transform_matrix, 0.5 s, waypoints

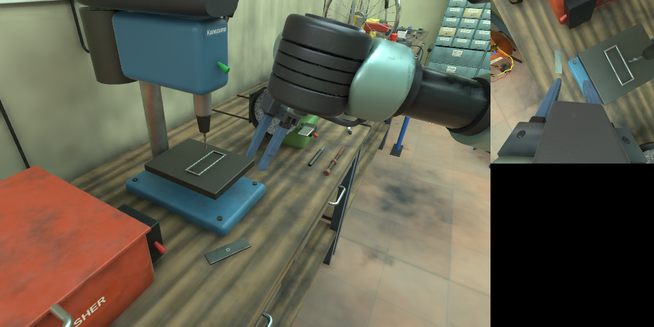R 328 -310 983, 45 9 -89, 22 -98 1, 43. Camera 482 207 1312, -20 -82 -54, -97 23 2
matrix: 0.869 0.216 0.445 0.328 0.196 -0.976 0.092 -0.310 0.454 0.007 -0.891 0.983; gripper: 0.043

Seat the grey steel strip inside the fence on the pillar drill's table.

matrix: 0.773 0.295 0.562 0.371 0.238 -0.956 0.174 -0.246 0.588 -0.001 -0.809 0.860
